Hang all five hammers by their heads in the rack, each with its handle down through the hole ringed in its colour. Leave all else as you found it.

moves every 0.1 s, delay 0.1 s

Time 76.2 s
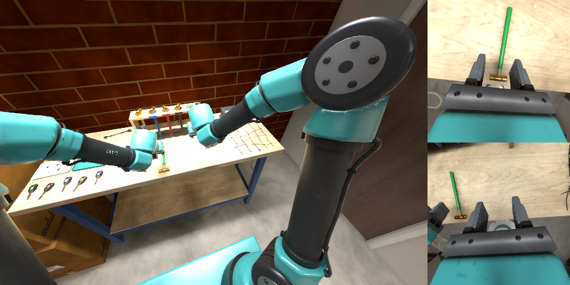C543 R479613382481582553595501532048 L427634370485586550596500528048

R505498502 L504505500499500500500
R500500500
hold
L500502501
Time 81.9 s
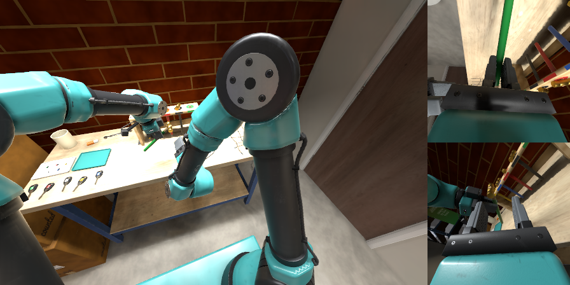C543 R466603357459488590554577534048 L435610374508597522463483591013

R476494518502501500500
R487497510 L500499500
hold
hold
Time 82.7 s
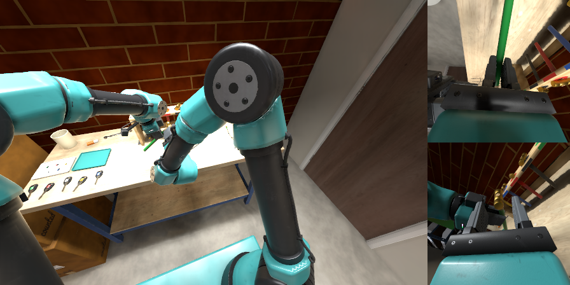C543 R454598369463482591555575537048 L435610374508597522463483591013

R494495516
R496498509
R499500503
hold
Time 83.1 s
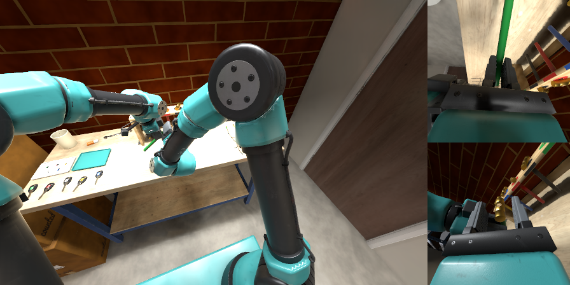C543 R452596375463482591556574537048 L435610374508597522463483591013

hold
R500500500500500500460
R500500500500500500460
R500500500500500500460
R500500500500500500465
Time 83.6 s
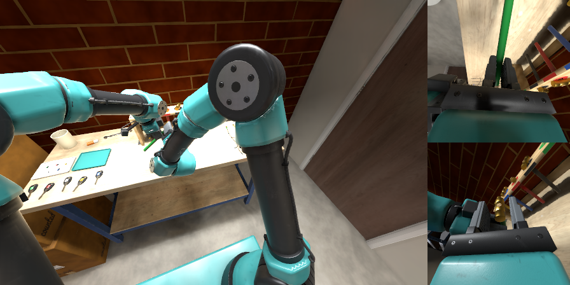C543 R452596375463482591556574537039 L435610374508597522463483591013

hold
hold
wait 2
L500500500500500500535
hold
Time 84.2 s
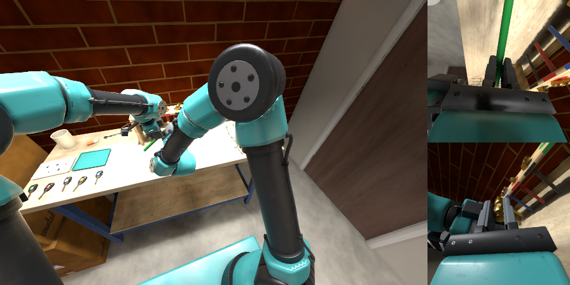C543 R452596375463482591556574537019 L435610374508597522463482591013

hold
hold
hold
hold
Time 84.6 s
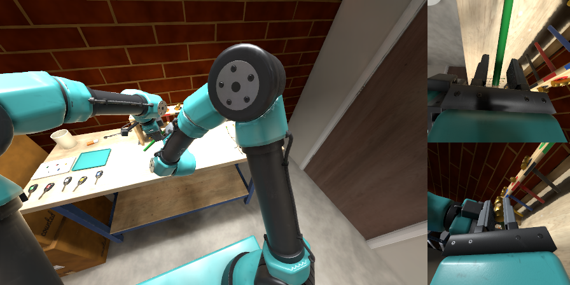C543 R452596375463482591556574537019 L435610374508597522463482591041

hold
hold
L497495498
L493485494
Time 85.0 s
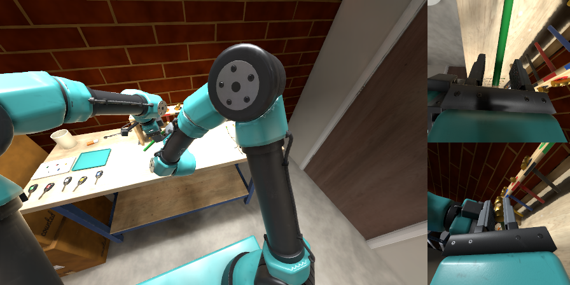C543 R452596375463482591556574537019 L435609373508597522463483591048

L489479493501503502500
L489480494501508505500
L490484497502512507500
L493490500503514509500
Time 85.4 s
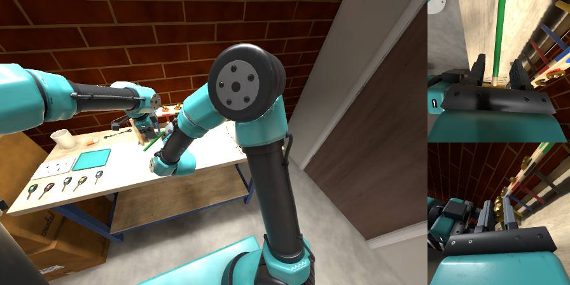C543 R452596375463482591556574537019 L431602371506597523469480593048

L495494501503515510500
L496494502503515510500
L495494502503515509500
L496495502503516509500
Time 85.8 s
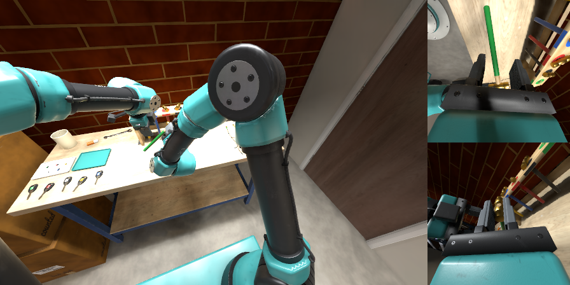C543 R452596375463482591556574537019 L429598371498596526493474596048

L496495502503516509500
L496494502503515509500
L495494502503515510500
L496494502503515510500
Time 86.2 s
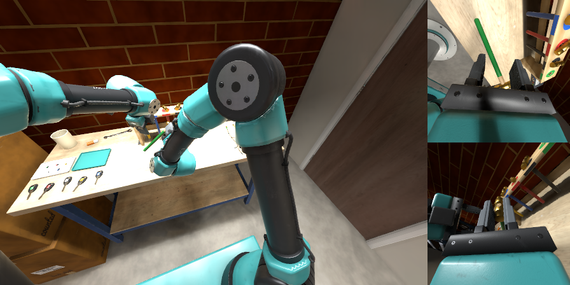C543 R452596375463482591556574537019 L426596372491594532523470593048

R502495504501500498500 L496494502503515509500
R506486511503499494500 L496494503503515509500
R510478519504497489500 L496494503503515509500
R512472524505496486500 L496494502503515509500
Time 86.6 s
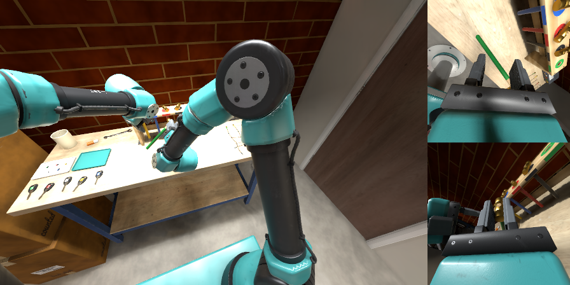C543 R453592378461482590560569540019 L425593374486591539548471583048

R514468527506496484500 L496494502504515509500
R515467528506495484500 L496494502503515509500
R515467528506495484500 L496494502503515509500
R515467528506496483500 L496494503503515509500
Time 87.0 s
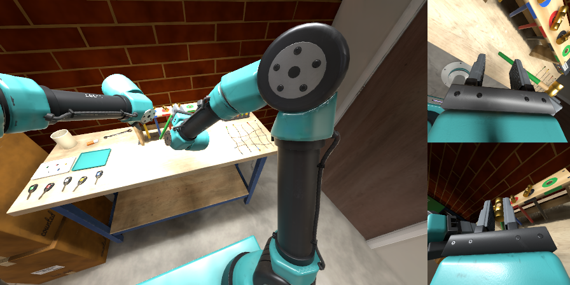C543 R459579390451485586571550549019 L423590375484587547569476568048

R515467528506496483500 L496494502503515510500
R516467528506496483500 L496494502504515510500
R515468528506496484500 L496494502504515509500
R515467528506495484500 L497494503503515509500
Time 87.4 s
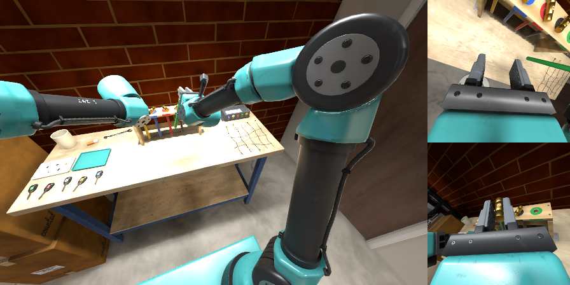C543 R465565402443491581578526557019 L421588376484582555585484549048

R513470531505496484500 L497494503503515509500
R510471537505497485500 L496494502503515509500
R502478541504497490500 L496495502503513508500
R494487545503498494500 L498495502502512507500
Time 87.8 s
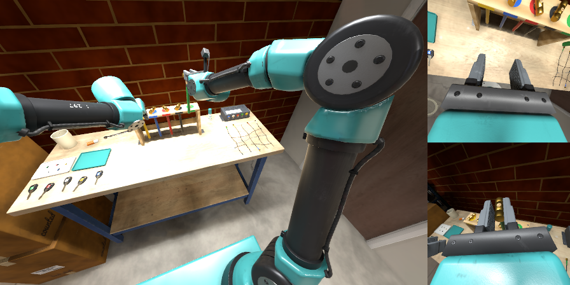C543 R470553417437499577577504563019 L420585377486577562596495528048

R488495544 L499496501502508505500
R488498536 L499498501501503502500
R492499524
hold
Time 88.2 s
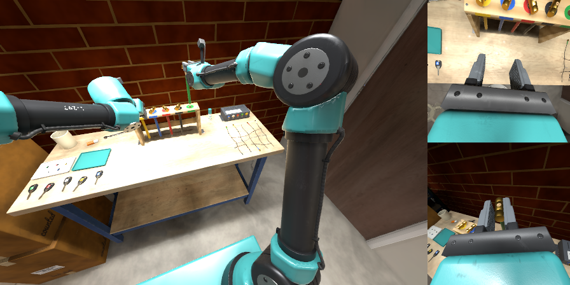C543 R466550434436500577577500564019 L419584377488575565598500519048

R499499501 L500500499
hold
hold
hold
R500505499
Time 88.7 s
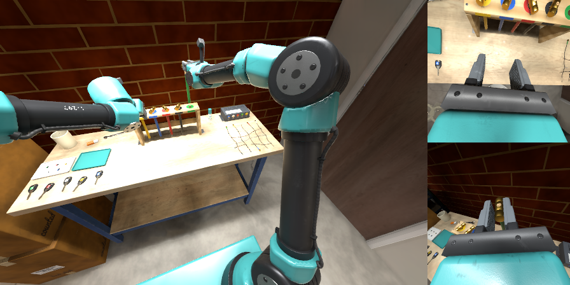C543 R465550435436500577577500564019 L419584377488575565598500519048

R500511499
R500513499
R500513499
R500512500
